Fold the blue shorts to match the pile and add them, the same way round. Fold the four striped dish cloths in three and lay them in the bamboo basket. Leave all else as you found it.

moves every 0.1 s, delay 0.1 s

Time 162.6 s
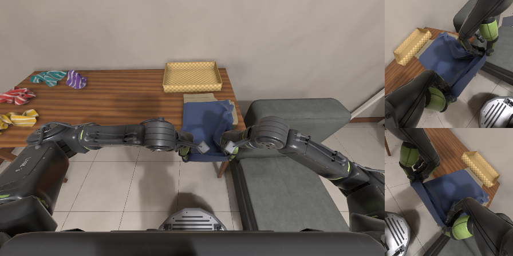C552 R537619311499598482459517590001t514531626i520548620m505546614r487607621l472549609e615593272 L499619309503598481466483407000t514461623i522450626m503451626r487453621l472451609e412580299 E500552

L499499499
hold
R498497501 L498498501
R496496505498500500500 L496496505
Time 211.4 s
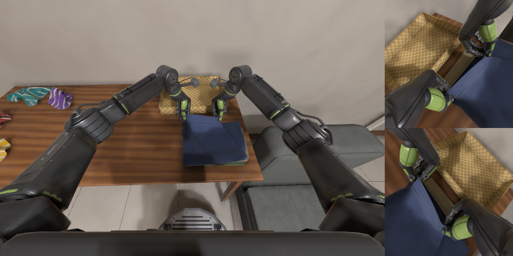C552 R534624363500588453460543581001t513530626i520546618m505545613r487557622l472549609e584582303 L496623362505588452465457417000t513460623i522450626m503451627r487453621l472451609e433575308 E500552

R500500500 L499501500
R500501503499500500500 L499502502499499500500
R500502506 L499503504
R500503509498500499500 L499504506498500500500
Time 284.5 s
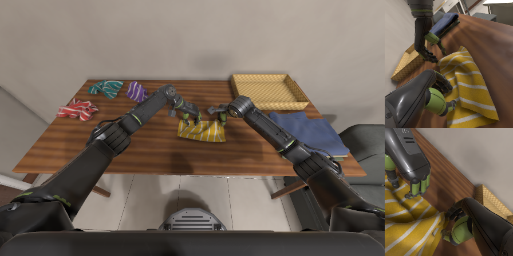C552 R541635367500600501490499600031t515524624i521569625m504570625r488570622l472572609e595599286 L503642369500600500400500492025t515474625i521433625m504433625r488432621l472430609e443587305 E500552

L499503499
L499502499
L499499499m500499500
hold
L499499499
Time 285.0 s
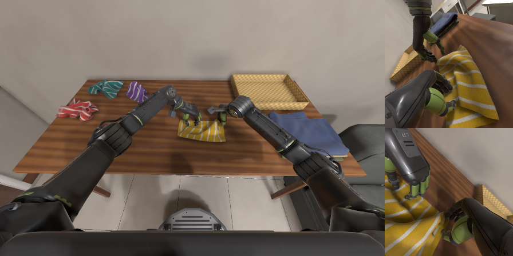C552 R541635368500600501490499600031t515524624i521569625m504570625r488570622l472572609e595599286 L503643369500600500400500493026t515474625i521433625m504433625r488432621l472430609e444587305 E500552

hold
Lm499499500
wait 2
L500500499
L500501499
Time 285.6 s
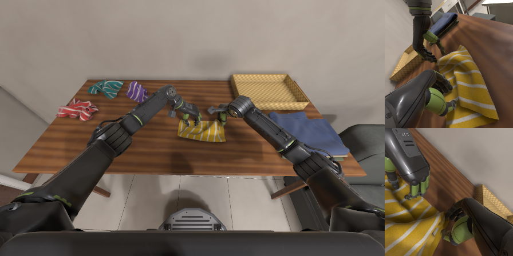C552 R541635368500600501490499600031t515524624i521569625m504570625r488570622l472572609e595599286 L503643369500600500400500492026t515473625i521433625m503432625r488432621l472430609e444587305 E500552

Lt500501500
hold
Lm501500501
L499501498
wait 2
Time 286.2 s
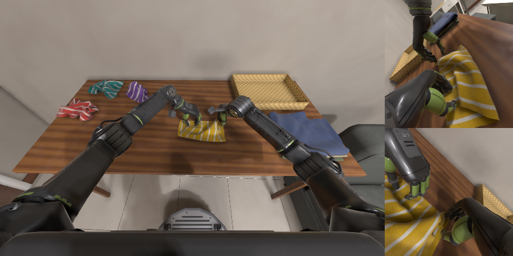C552 R541635368500600501490499600031t515524624i521569625m504570625r488570622l472572609e595599286 L503643369500600500400500492026t515474624i521433625m504433625r488432621l472430609e444587305 E500552

hold
Lt500495500i500505500m500505500r500504500l501505500
hold
Lt500495500i500505500m500505500r500504500l500505500
Lt500495500i500505500m500505500r500504500l500504500
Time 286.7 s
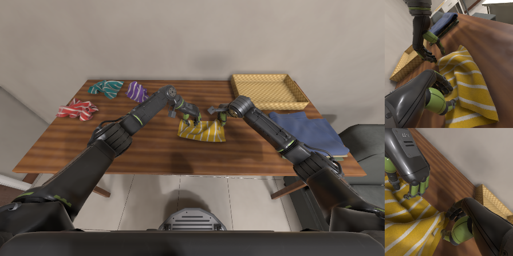C552 R541635368500600501490499600031t515524624i521569625m504570625r488570622l472572609e595599286 L503643369500600500400500492019t515471625i521437625m504437625r488435621l473435609e444587305 E500552

Lt500494500i500505500m500505500r500504500l500504500
L499502499t500494500i500506500m500505500r500504500l500504500
Lt500493500i500506500m500506500r500504500l500504500
Lt500492499i500506500m500506499r500504500l500504500
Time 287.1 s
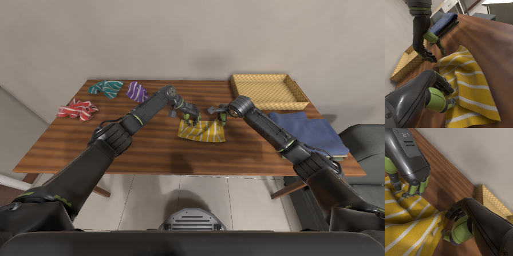C552 R541635368500600501490499600031t515524624i521569625m504570625r488570622l472572609e595599286 L503643369500600500400500493011t514468625i521443626m504441626r488440621l472440609e444587305 E500552

L498501499t501491499i500506499m500501499r500504500l500504500
Lt501496499i500507499r500504500l500504500
Li500507498r500504500l500504500
Lt501492498i500503499m500502500r500507500l500505500
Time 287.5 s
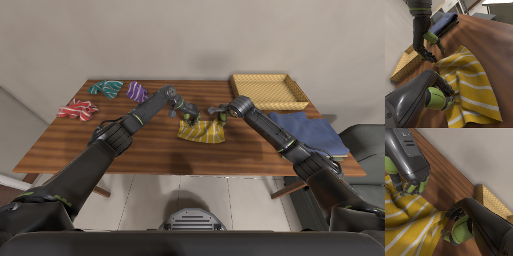C552 R541635368500600501490499600031t515524624i521569625m504570625r488570622l472572609e595599286 L503643369500600500400500492004t515464625i521448626m504443625r488446621l472445609e444587305 E500552

Lt501485496i499505498m500504499
L499501498t502480493i499508496m500505498
L499501498t502480493i499510496m500504498l500501500
Lm500503499l500501500
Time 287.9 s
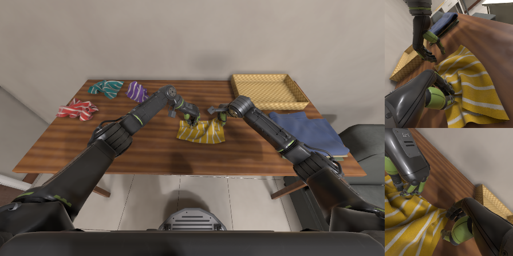C552 R541635368500600501490499600031t515524625i521569625m504570625r488570622l472572609e595599286 L503643369500600500400500492000t514460624i522447626m504447624r488452621l472449609e444587305 E500552

Lt503482493
Lt503482493i498511496r500501500
L499502498
hold
Lt503481493l500501500
L499501499i499512495
hold
Lm500503499
hold
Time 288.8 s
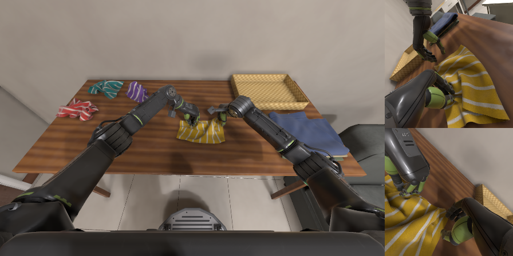C552 R541635368500600501490499600031t515524624i521569625m504570625r488570622l472572609e595599286 L503643369500600500400500492000t514459625i522447626m504447624r488453621l472451609e444587305 E500552

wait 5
L499498498
L499496497
L499492496500500498500
L498488496
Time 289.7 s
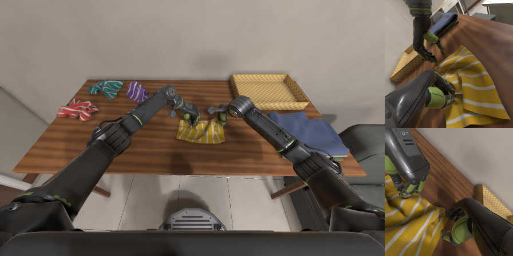C552 R541635368500600501490499600031t515524625i521569625m504570625r488570622l472572609e595599286 L503643369500600500400500492000t514458624i523447626m504448624r488453621l472451609e443587304 E500552

L497485495500499497500
L497485496500499497500
L498490496
L499493498500500499500
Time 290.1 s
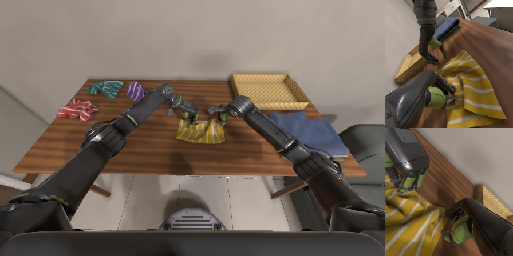C552 R541635368500600501490499600031t515524625i521569625m504570625r488570622l472572609e595599286 L502638367504600500400504492000t514458624i523447626m504448624r488453621l472451609e439588304 E500552

hold
hold
hold
hold
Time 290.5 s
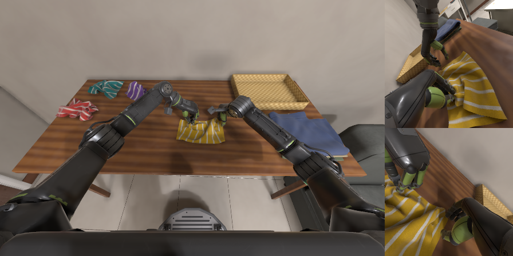C552 R541635368500600501490499600031t515524624i521569625m504570625r488570622l472572609e595599286 L502636367505600500400505492000t514458624i523447626m504448624r488453621l472451609e438588304 E500552

R499496497500498500500 L499496497500500499500
R500493495501496500500 L498493496501500498500
R500488492501492500500 L496488494502500497500
R500485489501489501500 L495483492502499496500
R500483488502487501500 L495481490502499495500
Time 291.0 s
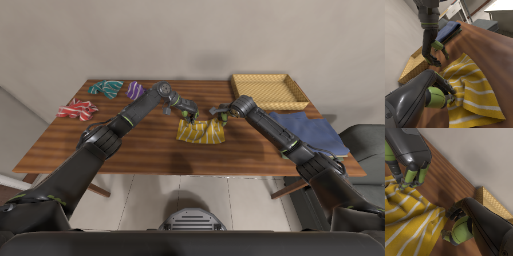C552 R541633366500600501484499599031t515524624i521569625m504570625r488570622l472572609e597598285 L501634366507600501401507492000t514458624i523447626m504448624r488453621l472451609e435589302 E500552

R499484487502487501500 L495482489502499495500
R499484487502487501500 L495483489502499495500
R500485487501486501500 L495484489503499495500
R500486486501486501500 L496486487503499495500
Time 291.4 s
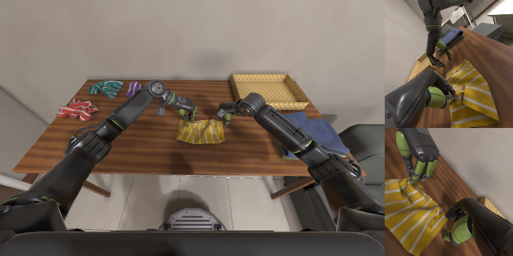C552 R541626361498600504465495594031t515524624i521569625m504570625r488570622l472572609e603595282 L500626362514599505402515491000t514458624i523447626m504448624r488453621l472451609e427591299 E500552

R499487486502487501500 L496487487502499495500
R499489485502487501500 L496488487502499495500
R500491486501486501500 L496490487502500495500
R499493486502486501500 L497492486502500495500
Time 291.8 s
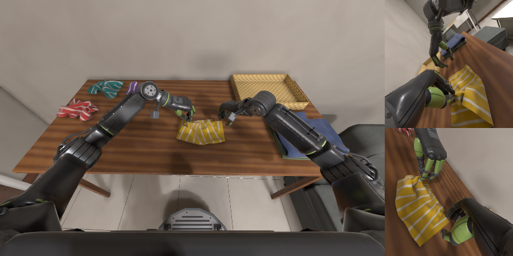C552 R541621355496600506447493584031t515524625i521569625m504570625r488570622l472572609e609592279 L498621357521597509403522490000t514458624i523447626m504448624r488453621l472451609e420593295 E500552

R499494485503487501500 L497493486503499496500
R499495485503487502500 L497494485503499497500e485503489
R499495485504487502500 L497494484503500497500
R499496484504487501500 L497496483503500497500
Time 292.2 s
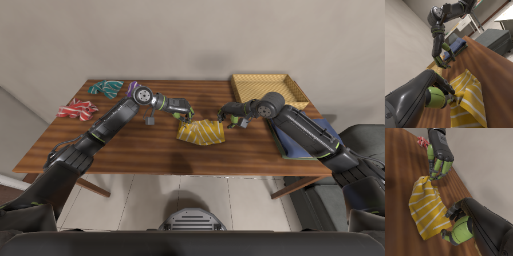C552 R541618349493599509431488572031t515524625i521569625m504570625r488570622l472572609e614590276 L498618351527595514405528490000t514458624i523447626m504448624r488453621l472451609e414595290 E500552

R498496484505488501500 L497495483503500497500
R498497484505488502500 L497496483503500497500
R499498484504487502500 L497496482503499497500
R499497484504487502500 L497497481503499497500
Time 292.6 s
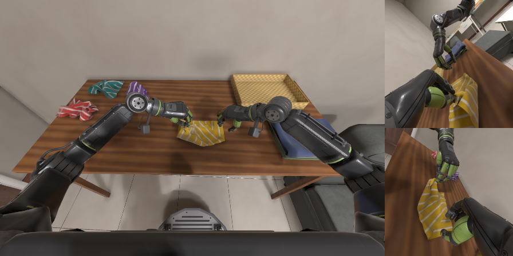C552 R540617343489598515419482556031t515524624i521569625m504570625r488570622l472572609e618589271 L497616345531593518406533491000t514458624i523447626m504448624r488453621l472451609e408597285 E500552

R499497483504487502500 L497497481503500497500
R498498483505487502500 L497497481503500497500
R499498483505487501500 L497498480503500497500
R499499482504488501500 L497499480503500497500
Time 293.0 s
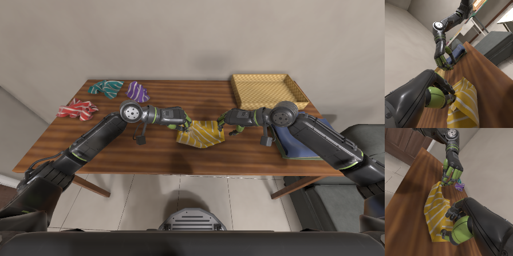C552 R539616337483597519410477538031t515524624i521569625m504570625r488570622l472572609e621587267 L496615337535591523408537492000t514458624i523447626m504448624r488453621l472451609e403599278 E500552

R498499483504488501500 L497500480502499497500
R498500482504488500500 L498500479502499498500
R499501482504488499500 L498501479502500498500
R499502481504487499500 L498502479502500498500
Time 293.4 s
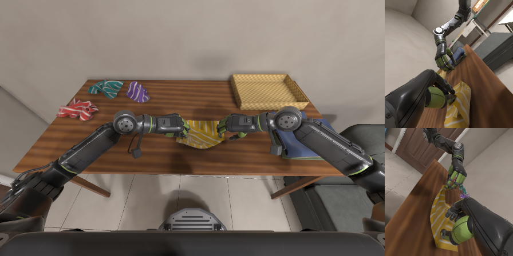C552 R539616329479595522405475520031t515524625i521569625m504570625r488570622l472572609e624586263 L495615329538589527409541493000t514458624i523447626m504448624r488453621l472451609e398600271 E500552

R499502481504487499500 L499503478502499498500
R499502481504488500500 L499503478502499498500
R498503482504489500500 L500503479502500498500
R499502486503492499500 L499502484
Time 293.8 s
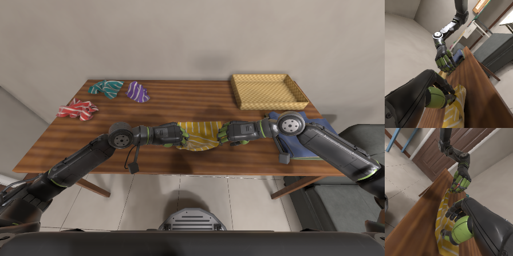C552 R538618322476594524403475500031t515524625i521569625m504570625r488570622l472572609e626585260 L494616320540586530411544493000t514458624i523447626m504448624r488453621l472451609e394601263 E500552

R499501491502495499500 L499501490501500499500
L500500495
R500500498 L500500498
hold
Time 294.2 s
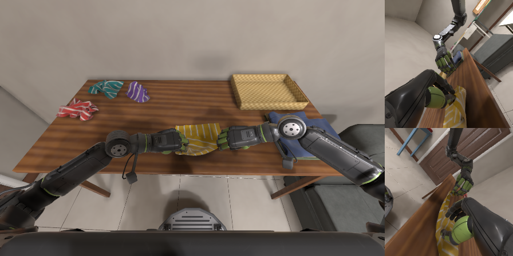C552 R538619318475593525403476491031t515524625i521569625m504570625r488570622l472572609e626585259 L494617315542585531411546494000t514458624i523447626m504448624r488453621l472451609e392601259 E500552

hold
hold
R496499504499501500500t500504499i500499500m500499500r500498500l500498500
R492500510497501499500t501513497i500495499m500497499
R486502517495503497500t500505499i500498500m500499500e485508524
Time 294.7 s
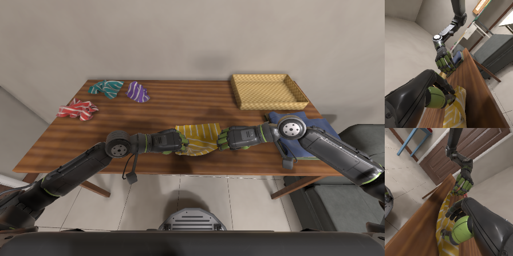C552 R537619318475594524403476492030t515525624i521569625m504569625r488569622l472571609e626586259 L494617315542585531411546494000t514458624i523447626m504448624r488453621l472451609e392601259 E500552

R481504523494504496500t501512497i500494499m500496499
R477505526493505496500t499494502i500501501m500500501
R476507525492506496500
R476508522493506495500
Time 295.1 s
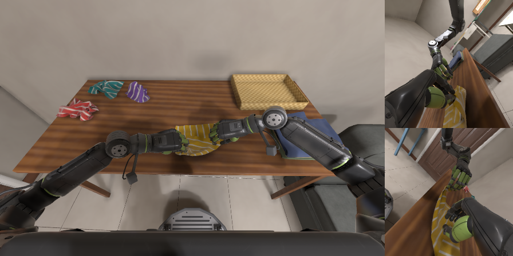C552 R530621327480597517402480499016t516535622i521564625m504566625r488568622l472570609e617590271 L494618315542585531411546494000t514458624i523447626m504448624r488453621l472451609e392601259 E500552

R475508520494505495500
R474510518495505495500
R474512517496506495500
R474514515496506496500
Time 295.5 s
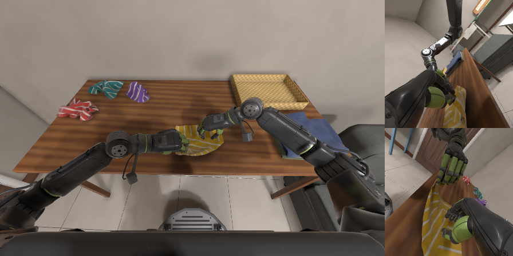C552 R520625336488599508401488508026t515527625i521567626m504568626r488568622l472570609e604593284 L494617315542585531411546494000t514458624i523447626m504448624r488453621l472451609e392601259 E500552

R473516514497505496500
R474517512497505495500
R475517510497505496500
R481513507498504497500
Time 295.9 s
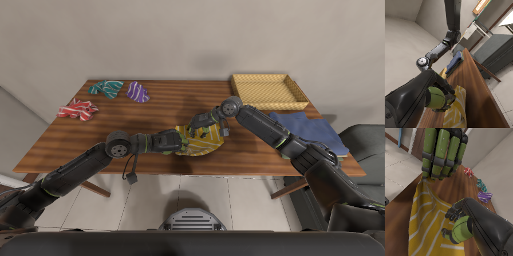C552 R509633343496600502402495517026t515527625i521567626m504568626r488568622l472570609e591595292 L494617315542585531411546494000t514458624i523447626m504448624r488453621l472451609e392601259 E500552

R489509503499503498500
R495504501
hold
hold
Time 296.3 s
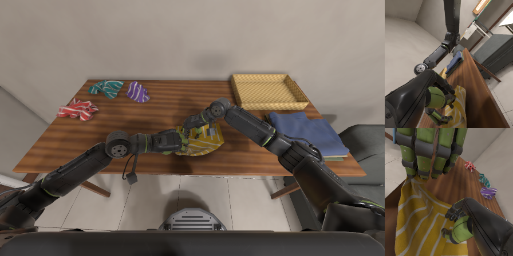C552 R503637345499600499402499522026t515527625i521567626m504568626r488568622l472570609e585596294 L495617315542585531411546494000t514458624i523447626m504448624r488453621l472451609e392601259 E500552

hold
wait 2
R502499499
hold
hold
